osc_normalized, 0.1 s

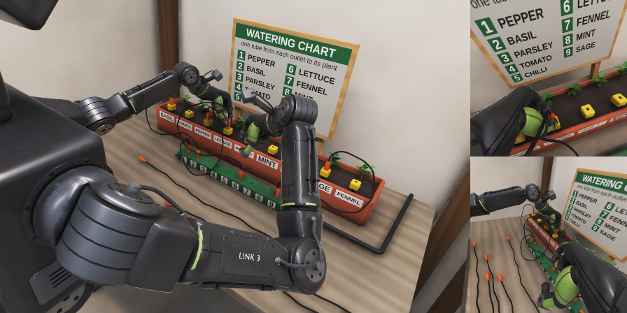R 496 -101 229, -22 38 -90, 80 60 6, 27, tips 16 18 107, 16 76 107, 6 44 74, -10 41 66, -21 39 60. L 713 94 154, 5 -41 -91, -100 -6 -3, 1, tips 17 -35 124, 16 -57 125, 6 -45 63, -10 -43 55, -22 -42 50. Base. Camera -97 -470 664, 70 45 -56, 58 -81 8

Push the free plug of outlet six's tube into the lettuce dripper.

[0.000, 0.000, 0.000, 0.000, 0.000, 0.000, 0.43, 0.000, 0.000, 0.000, 0.000, 0.000, 0.000, 0.000, 0.000, 0.000, 0.000, 0.000, 0.000, 0.000, 0.000, 0.000, 0.001, 0.001, -0.012, 0.002, -0.007, 0.000, 1.00, 0.000, 0.000, 0.000, 0.000, 0.000, 0.000, 0.000, 0.000, 0.000, 0.000, 0.000, 0.000, 0.000, 0.000, 0.000, 0.000, 0.000, 0.000]
